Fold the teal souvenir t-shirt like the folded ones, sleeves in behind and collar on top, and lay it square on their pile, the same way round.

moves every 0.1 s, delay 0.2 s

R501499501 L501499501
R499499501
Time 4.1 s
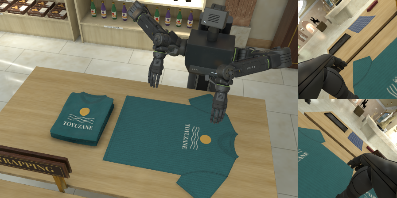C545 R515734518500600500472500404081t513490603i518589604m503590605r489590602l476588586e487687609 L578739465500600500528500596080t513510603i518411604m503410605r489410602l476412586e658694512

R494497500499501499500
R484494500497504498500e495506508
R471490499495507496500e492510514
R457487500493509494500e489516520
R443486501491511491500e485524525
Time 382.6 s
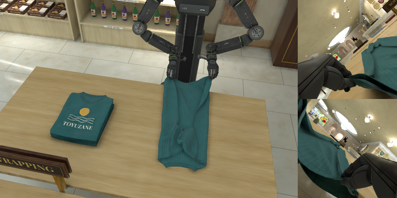C545 R546807605492584446487446417000t512535604i518546606m504548605r488546603l474549593e489753677 L603788584497582443504557582000t513466605i518458606m504461605r489462602l477460592e675737636

R500499504t500495500i500505499r501504499l501504499e501504509
R500499504e502504509
R501498504t500501500r500502500e502504510
Rt500501500i500499500e503504510
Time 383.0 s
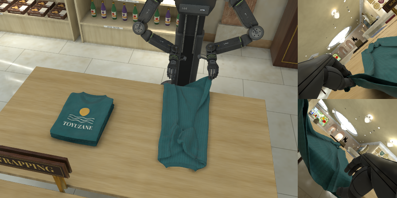C545 R547807606492584446487446417038t513513604i517564605m503564605r490562602l476565592e490754680 L603788584497582443504557582000t513466605i518458606m504461605r489462602l477460592e675737636

R501499503
R500499504e502503509
R500499503
hold
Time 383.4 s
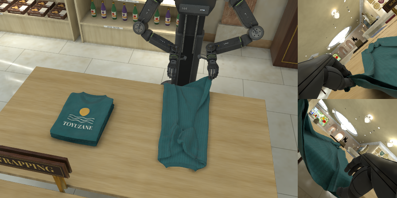C545 R547806607492584446487446417037t513514604i518564605m503564605r489564602l477566592e491756683 L603788584497582443504557582000t513466605i518458606m504461605r489462602l477460592e675737636

hold
hold
hold
hold
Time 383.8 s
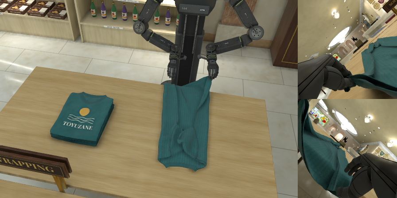C545 R547806608492584446487446417037t513514604i517563605m503564605r489564602l477566592e491756685 L603788584497582443504557582000t513466605i518458606m504461605r489462602l477460592e675737636

R500499502
R501499504501500500500 Le500504505
R501499507502500500500
R501499510503500500500 Le501506508
R501498513504500500500e498501511 L500499500
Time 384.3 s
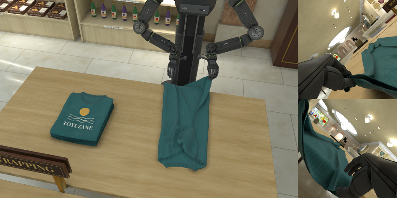C545 R547806608492584446487446417037t513514604i517563605m503564605r489564602l477566592e491756685 L603788584497582443504557582000t513466605i518458606m504461605r489462602l477460592e675737636

R501497516505500500500e499502516 Le501506507
R500495517506500499500e498501516 L499499501501500500500
R499493516507500499500 Le501505508
R496491511508499499500 L498499501502500500500
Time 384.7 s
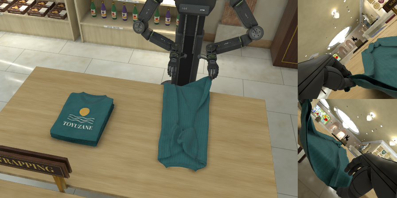C545 R548806612492586450487450415037t513514604i517563605m503564605r489564602l477566592e491756688 L603788584497582443504557582000t513466605i518458606m504461605r489462602l477460592e676739638

R494488508509498500500 L498499501502500500500e500505507
R490484505509497500500 L497498501503500500500e500505506
R487480504509497499500 L497498502503500500500e500506507
R485477504509497499500 L497498502503500500500e499505506
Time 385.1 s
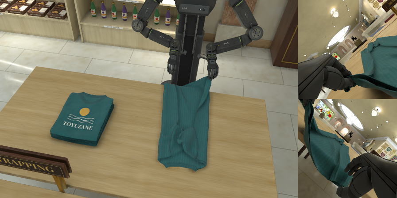C545 R547803616494591458487458410037t513514604i517563605m503564605r489564602l477566592e488755691 L602788584497583445504555583000t513466605i518458606m504461605r489462602l477460592e676740640

R484475504509497499500 L496498503503500500500e499505505
R484476503508496500500 L496498503503500500500e498505504
R484478503508496500500 L495499503503500499500e497506504
R484479502506496500500 L494499503503500498500e495507504
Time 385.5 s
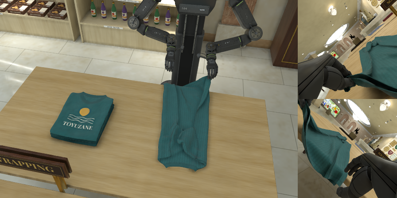C545 R543796618496595468490468406037t513514604i517563605m503564605r489564602l477566592e481750690 L601788585498585448504552585000t513466605i518458606m504461605r489462602l477460592e675742642

R484480500504496500500 L493499503504500497500e493508503
R483481497503495500500 L492500504504500497500e491509503
R483481495503495500500 L492500504504500496500e490509503
R482482492503495500500 L490500504504500496500e488510503
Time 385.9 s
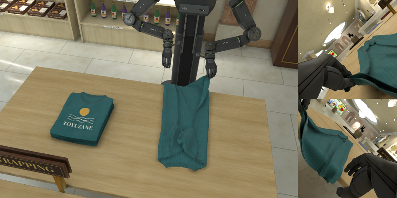C545 R537789619498597475494475403037t513514604i517563605m503564605r489564602l477566592e473743689 L599788586499587451505549587000t513466605i518457606m504460605r489462602l477460592e674744644

R482482490502495500500 L490501504504500496500e487510502
R482483489502495500500 L488501505504500496500e486510501
R482483488502495500500 L488501505504499496500e485511502
R482483488502495500500 L487501505504500496500e482515507
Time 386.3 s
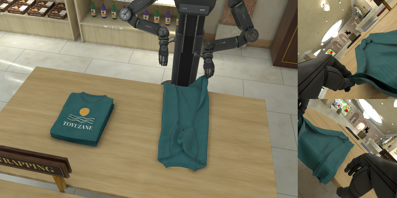C545 R531783617500598478500478402037t513514604i517563605m503564605r489564602l477566592e467735689 L596788587503590456508544589000t513466605i518457606m504460605r489462602l477460592e670748645

R483484488502495500500 L487502505503500496500e479519515
R484485488502495500500 L486502505503500496500e476522520
R484486488502495500500 L485503506504499495500e472523524
R485487488501495500500 L483505507504499494500e467523525
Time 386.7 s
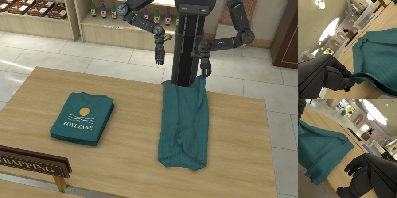C545 R525778613501598481506481402037t513514604i517563605m503564605r489564602l477566592e462727688 L592789589508591460509540591000t513466605i518457606m504460605r489462602l477460592e665752647

R485487487501495500500 L482508508504499494500e463522525
R486488487500496500500 L480511509504499494500e461519523
R487489487500496500500 L478513509505499493500e460516521
R490491490499496500500 L479514508504499493500e461513518
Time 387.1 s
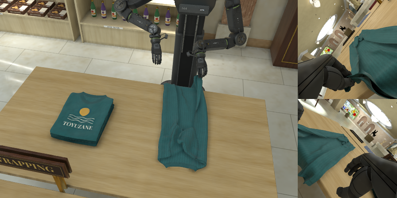C545 R519774609502598483512483402037t513514604i517563605m503564605r489564602l477566592e459720687 L587790591514592464511535593000t513466605i518457606m504460605r489462602l477460592e655760656

R493493493500496501500 L480515507504499494500e463510517
R496495496 L483516506503499495500e467507517
R498497498 L486515506503499496500e470505516
R499498500 L489515505502499497500e476504514
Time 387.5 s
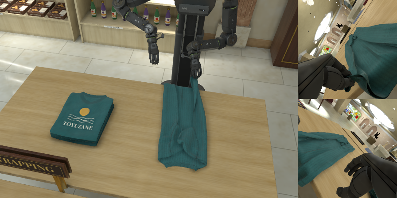C545 R515771605503598483516483403037t513514604i517563605m503564605r489564602l477566592e457717687 L580795594522592469512529595000t513466605i518457606m504460605r489462602l477460592e642765663

L491513504502500498500e480503511
L493511503501500498500e484502509
L495509503501500498500e486501508
R501499500 L496506502e488500507
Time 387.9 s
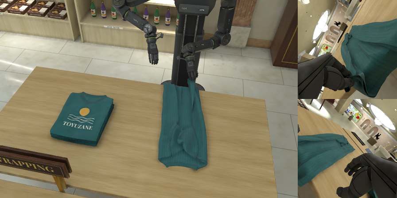C545 R514770604503599483517483403037t513514604i517563605m503564605r489564602l477566592e457716687 L575800595526592472512526596000t513466605i518457606m504460605r489462602l477460592e633766668

L498504502e491500507
Le494500505
R501499501
hold
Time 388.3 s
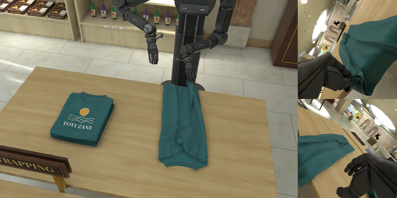C545 R514770604502599483517483403037t513514604i517563605m503564605r489564602l477566592e457716687 L574803596528592472513525596000t513466605i518457606m504460605r489462602l477460592e629767671

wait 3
R502499501 L502500500
hold
hold
L501499501
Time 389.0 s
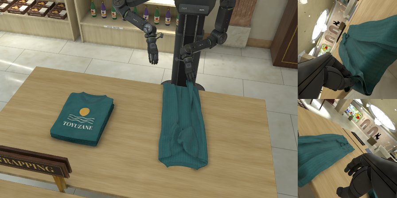C545 R514770604502599483517483403037t513514604i517563605m503564605r489564602l477566592e457716687 L574803596528592472513525596000t513466605i518457606m504460605r489462602l477460592e629767672

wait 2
L501501501t504468482i497519491m500507496r500498501l499498501
L501503501t501487493i499503497m499494499r499487502l498491502
L502505501t500512499i500485500m500482501r499477501l499478501
L502505501t500522500i500481500m499476501r500479500l500476500
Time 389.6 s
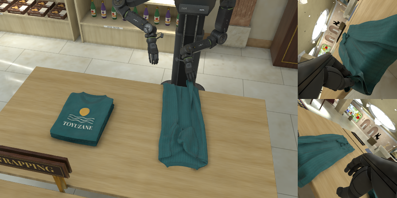C545 R514770604502599483517483403037t513514604i517563605m503564605r489564602l477566592e457716687 L574803596528592472513525596000t513466605i518457606m503460605r489462602l477460592e629767672

L503505501t500526500i499478499m501479500r501487499l501484499
L503504501t500516500i499486499r501491499l502494499
L503503501t500505500i499494500l501496499
L502502501m500499500l501497499
